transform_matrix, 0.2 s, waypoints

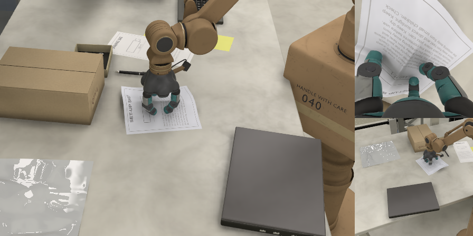R 595 -292 30, 1 1 -100, 51 86 1, 60, tips 0 -76 122, 20 11 121, -20 11 121. Camera 1387 549 910, -56 -54 -62, -72 69 4
matrix: -0.859 0.511 0.005 0.595 0.511 0.859 0.007 -0.292 -0.001 0.009 -1.000 0.030; gripper: 0.060; thumb: 0.000 -0.076 0.122; index: 0.020 0.011 0.121; middle: -0.020 0.011 0.121

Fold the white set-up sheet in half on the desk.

matrix: -0.859 0.511 0.005 0.596 0.511 0.859 0.007 -0.291 -0.001 0.009 -1.000 0.036; gripper: 0.064; thumb: 0.000 -0.082 0.119; middle: -0.019 0.012 0.121
